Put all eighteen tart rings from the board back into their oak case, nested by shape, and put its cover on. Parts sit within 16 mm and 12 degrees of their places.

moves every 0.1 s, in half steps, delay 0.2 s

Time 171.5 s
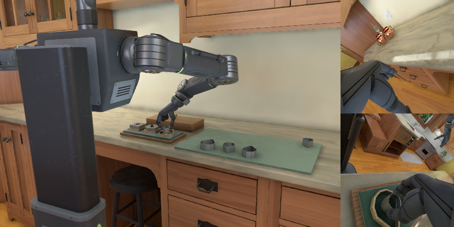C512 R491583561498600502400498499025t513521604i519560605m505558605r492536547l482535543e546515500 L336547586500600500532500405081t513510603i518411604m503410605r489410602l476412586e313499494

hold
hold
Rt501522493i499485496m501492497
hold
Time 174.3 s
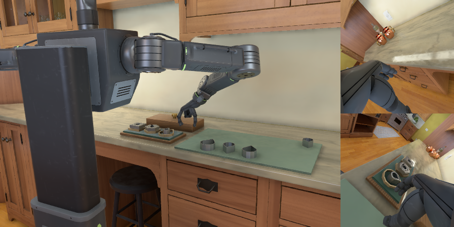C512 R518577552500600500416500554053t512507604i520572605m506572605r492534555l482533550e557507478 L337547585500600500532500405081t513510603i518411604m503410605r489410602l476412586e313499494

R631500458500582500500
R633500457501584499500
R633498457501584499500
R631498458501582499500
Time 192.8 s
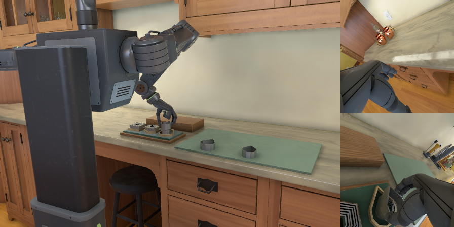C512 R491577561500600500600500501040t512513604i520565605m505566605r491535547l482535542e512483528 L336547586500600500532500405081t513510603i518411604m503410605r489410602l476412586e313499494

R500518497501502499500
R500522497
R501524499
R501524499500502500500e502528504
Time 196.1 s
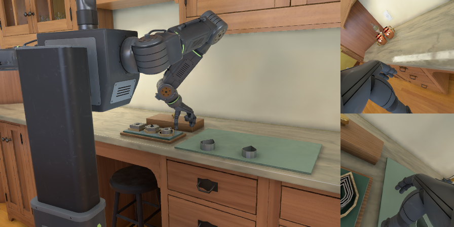C512 R513577544500600499583501556067t513499604i520579605m505579605r492534555l482533550e535477511 L337547586500600500532500405081t513510603i518411604m503410605r489410602l476412586e313499494

R603500410503418500500e587596185
R603500410501420499500e532592189
R597500416503422497500e482590225
R592500421503424500500
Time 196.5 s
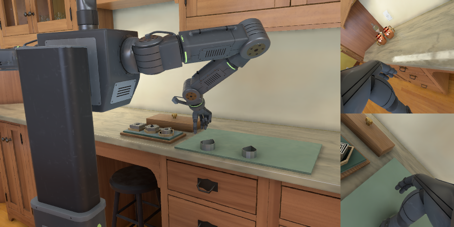C512 R528578529499600498549502587067t513499604i520579605m505579605r492534555l482533550e559489469 L337547585501600500532500405081t513510603i518411604m503410605r489410602l476412586e313499494

R590500426503426500500e443568322
R592500427506426500500e448540376
R595502424506428500500e461512421
R599504423504428498500e476496453
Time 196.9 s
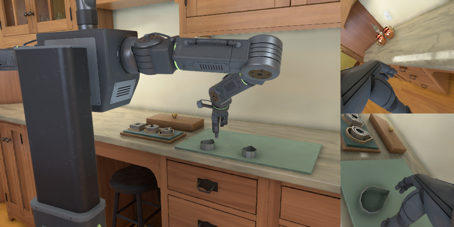C512 R543578516499600497508503600067t513499604i520579605m505579605r492534555l482533550e554503429 L337547585501600500532500405081t513510603i518411604m503410605r489410602l476412586e312499494

R599510423504432498500e491490481
R593518426503436500500
R580520437504448501500
R560518452501460501500
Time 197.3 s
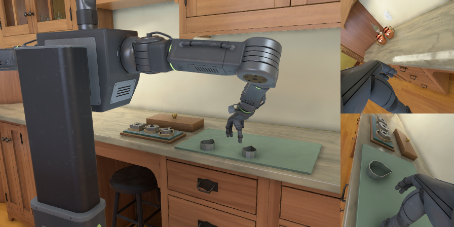C512 R557579505500600499474501597067t513499604i520579605m505579605r492534555l482533550e549504418 L337546585500600500532500405081t513510603i518411604m503410605r489410602l476412586e312499494

R537514469500476500500
hold
R507502493500494500500
hold
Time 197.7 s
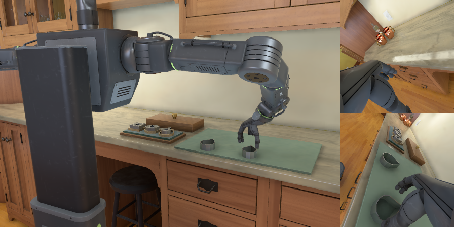C512 R568582496500600500451500587067t513499604i520579605m505579605r492534555l482533550e550504420 L337546585500600500532500405081t513510603i518411604m503410605r489410602l476412586e312499494

hold
hold
hold
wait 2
R497500500
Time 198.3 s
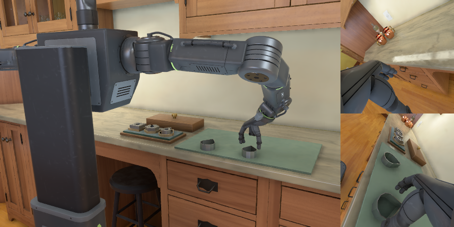C512 R569582495500600500449500586067t513499604i520579605m505579605r492534555l482533550e550504421 L337547585500600500532500405081t513510603i518411604m503410605r489410602l476412586e313499494

R496500502
hold
R497500500
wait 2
R503510497
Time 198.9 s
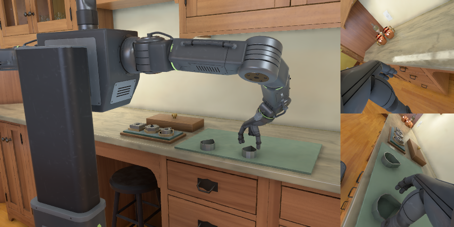C512 R569583495500600500449500586067t513499604i520579605m505579605r492534555l482533550e550504421 L337547585500600500532500405081t513510603i518411604m503410605r489410602l476412586e312499494

R504522496499502499500
R504528496
R503528497t500503500i500497500m500497500
R501522499500500500500t500509500i500491500m500492500
R499516499t500512500i500488500m500488500
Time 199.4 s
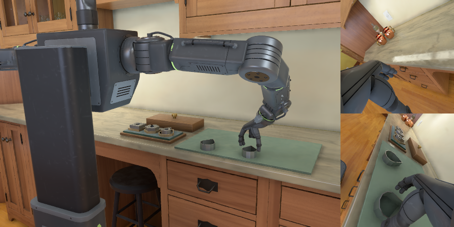C512 R569585495500600500450500586067t513499604i520579605m505579605r492534555l482533550e551504422 L337546585500600500532500405081t513510603i518411604m503410605r489410602l476412586e313499494

Rt500505500i500497500m500495500
Rt500507500i499497500m500497500
Rt501516499i499493500m500494499r500500498l500500498
Rt502525496i499488499m500489498l501500498
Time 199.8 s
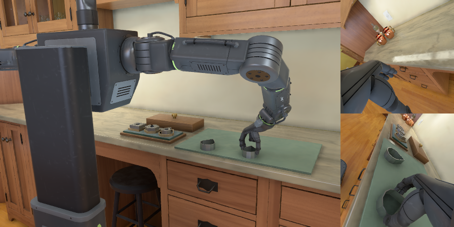C512 R569588495500600500450500586050t513507604i520570605m505570605r492534555l482533550e552504424 L337547585500600500532500405081t513510603i518411604m503410605r489410602l476412586e312499494

Rr500500498
Rt502525495i499486498m499487497r500500498l501501498
R500486500r500500498
R500462500r500500498l500500498
R488438510r500500498l500500498
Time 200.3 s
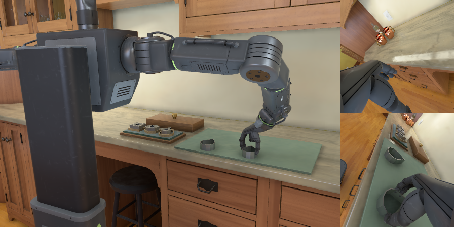C512 R569588495500600500450500586047t513510605i520570605m505570605r492534552l483533547e552504424 L337547585500600500532500405081t513510603i518411604m503410605r489410602l476412586e313499494

R463418528500502500500
R434424551500504500500r500500498l500500498
R411446570500506500500
R396472586500506500500r500501498l500501498
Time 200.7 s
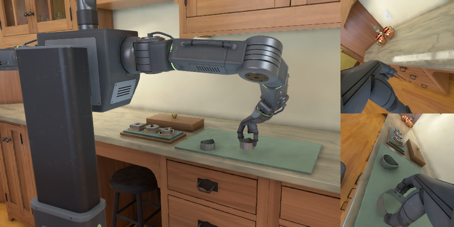C512 R567581496500600500450500586047t513510605i520569605m505570605r492534550l482533545e550503420 L337546585500600500532500405081t513510603i518411604m503410605r489410602l476412586e312499494

R388488592501506501500
R385494595501506501500
R383498594501506501500
R381498594501506501500r500501499l500501499
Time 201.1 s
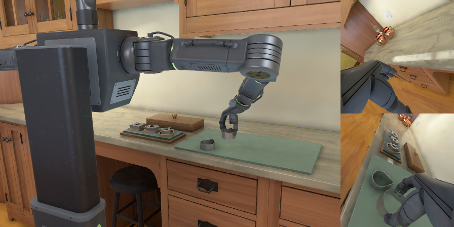C512 R552574509501600499453501588047t513510605i520569605m505569605r492535548l482534543e552502423 L337547585500600500532500405081t513510603i518411604m503410605r489410602l476412586e312499494

R381498594501508501500
R381498594503508500500
R381498594503508500500
R381498594503506500500
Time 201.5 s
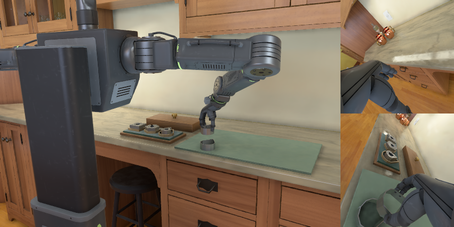C512 R532574526501600499457501590047t513510605i520569605m505569605r492536547l482535542e557502438 L337547585500600500532500405081t513510603i518411604m503410605r489410602l476412586e312499494

R381498594501506501500e500514647
R383500594501506501500e490518646
R385500592501508501500e476526647
R393502586e467526636
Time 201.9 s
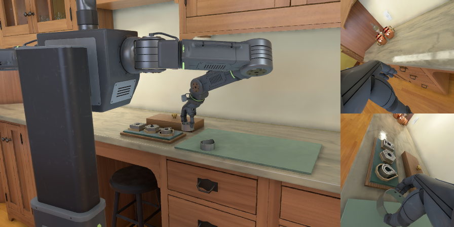C512 R515574540501600499460501591047t513510605i520569605m505569605r492536547l482535542e560504459 L337547586500600500532500405081t513510603i518411604m503410605r489410602l476412586e312499494

R407504574503506500500
R427510558
R451518539503504500500
R470520521
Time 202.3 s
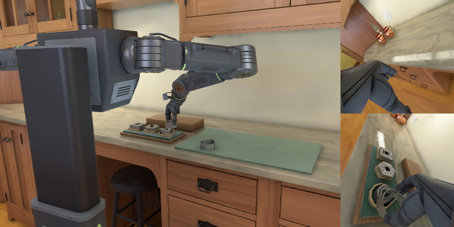C512 R496574556500600499463501593047t513510605i520569605m505569605r492536547l482535542e556507482 L336547586500600500532500405081t513510603i518411604m503410605r489410602l476412586e313499494

hold
hold
hold
hold
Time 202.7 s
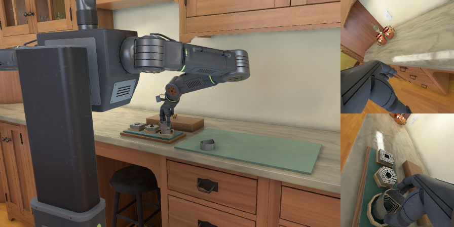C512 R491577560500600500464500593047t513510605i520569605m505569605r492536547l482535542e552511490 L336547586500600500532500405081t513510603i518411604m503410605r489410602l476412586e313499494

hold
hold
R503498497
Rt500525495m500488498
R503498497
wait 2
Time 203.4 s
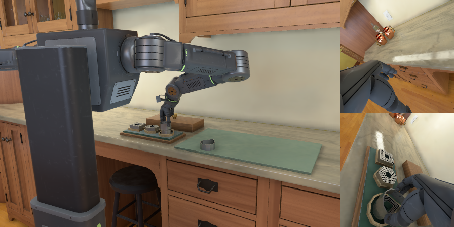C512 R491577560500600500464500593047t512510605i520569605m505570605r492536547l482535542e552511490 L336547586500600500532500405081t513510603i518411604m503410605r489410602l476412586e313499494

R503502497500502500500
R504506498500506500500
R504510498
R503514497t503525495
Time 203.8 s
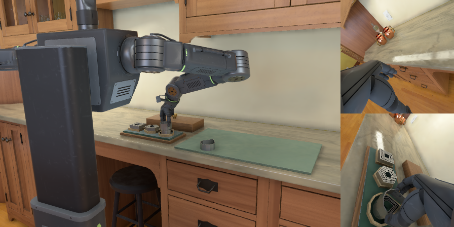C512 R491577560500600500465500594047t511510604i520569605m505570605r492536547l482535542e552511489 L336547586500600500532500405081t513510603i518411604m503410605r489410602l476412586e313499494

R500518497501500499500
R498522496501498499500
R500524497
R500526497500498500500
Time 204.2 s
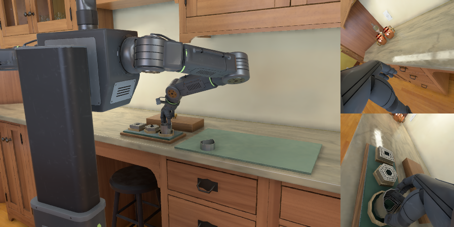C512 R492580560501600500467500594047t512510605i520569605m505570605r492536547l482535542e552513489 L336547586500600500532500405081t513510603i518411604m503410605r489410602l476412586e313499494

R500522497
R500518497
hold
hold
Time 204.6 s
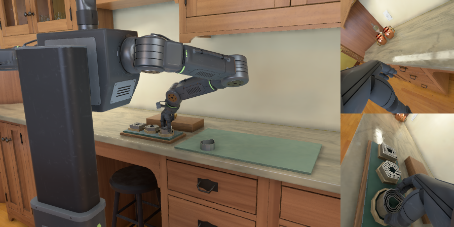C512 R491584560501600500466500594047t512510605i520569605m505570605r492536547l482535542e551515490 L336547586500600500532500405081t513510603i518411604m503410605r489410602l476412586e313499494

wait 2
R501500499t502519497i500490499m500491498
Rt501506500i500497500m500497500
Rt500499500i500501500m500501500
Rt500499500
Rt500499500i500502500m500502500
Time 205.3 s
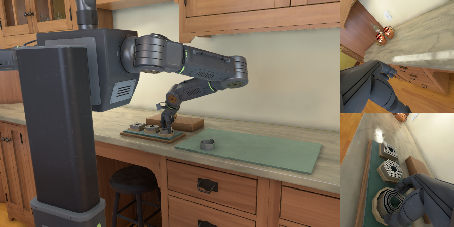C512 R491585560501600500466500594050t512508605i520571605m505571605r492536547l482535542e551516490 L336547586500600500532500405081t513510603i518411604m503410605r489410602l476412586e313499494

Rt500498500i500502500m500502500
Rt500494500i500506500m500506500r500500501l500499501
Rt500494500r500498503l501498502
Rt500496500m500503500r500499505l500499503
Ri500501500m500501500r500499503l501498504
Rr500500502l500499505
Rr500500502
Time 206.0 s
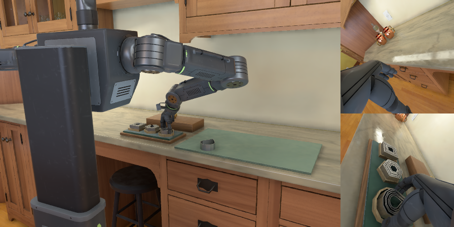C512 R491585560501600500466500594062t512502605i520576605m505576605r492534549l482534544e551516490 L336547586500600500532500405081t513510603i518411604m503410605r489410602l476412586e313499494

R501492496
R503474494t501501500l500500501
R511456488t501497500i500503500m500504500r500500502l500500501e512466490
R537454463t500495500i500506500m500506500
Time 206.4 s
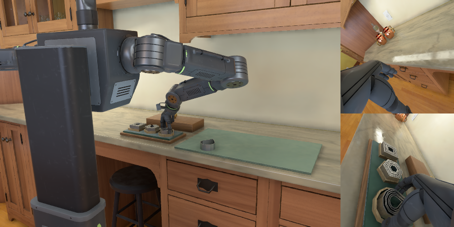C512 R491585560501600500466500594063t512501605i520577605m505577605r492534553l482533549e551516490 L336547586500600500532500405081t513510603i518411604m503410605r489410602l476412586e313499494

R565462435t500495500
R589478413500502503500r500500501
R599490401
R602496398499502501500
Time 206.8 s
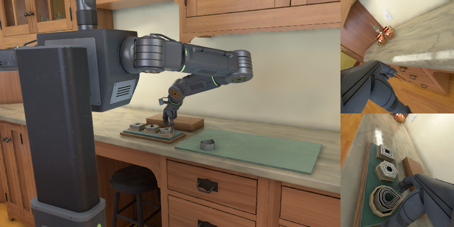C512 R494579558501600500466500594071t513498605i520581605m505581605r492534555l482533550e555511484 L336547586501600500532500405081t513510603i518411604m503410605r489410602l476412586e313499494

R602502398
R602508398
R601514400500502500500
R594520404
